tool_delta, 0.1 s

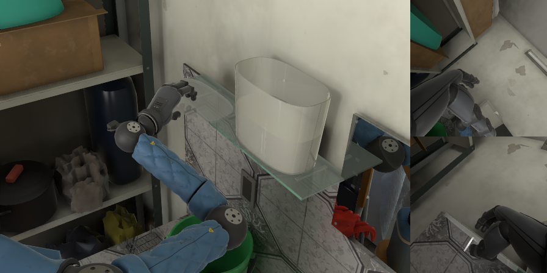R -66 651 1122, 44 58 69, 31 -81 49, 39, tips 17 22 123, 26 75 124, 6 78 124, -15 75 121. L -442 370 861, 98 -4 -20, -20 6 -98, 96, tips 17 13 122, 29 -106 124, 6 -107 125, -18 -107 121. Camera 2237, 0 56 83, 100 0 0

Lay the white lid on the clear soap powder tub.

R502500501481500500496t500500500i500497500m500496500r500496500 L500500500
